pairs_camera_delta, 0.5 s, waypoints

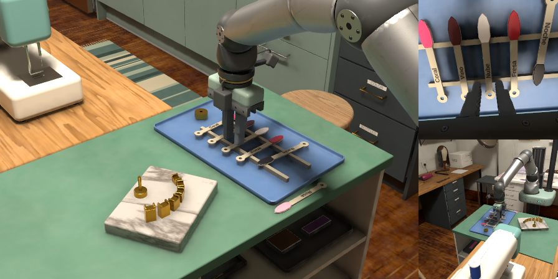R 50 -9 1143, -1 84 54, 67 40 -62, 21. Camera 1451, 1 -84 -54

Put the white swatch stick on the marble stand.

position x=+0 y=+13 z=+6 rotation rx=+0.0 ry=-0.1 rz=+0.0
